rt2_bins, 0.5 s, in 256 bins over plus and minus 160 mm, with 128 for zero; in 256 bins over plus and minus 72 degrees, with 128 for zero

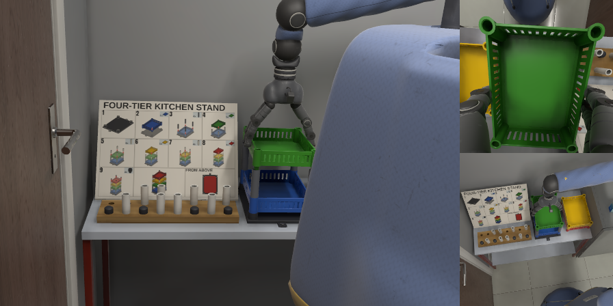R 717 -184 203, 0 0 -100, 40 92 0, 152, tips 0 -91 176, 15 93 176, -15 93 176. Camera -477 667 641, 82 -47 -31, -48 -87 5

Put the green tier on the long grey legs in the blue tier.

0 128 128 120 128 128 128 9 128 128 128 128 128 128 128 128 128
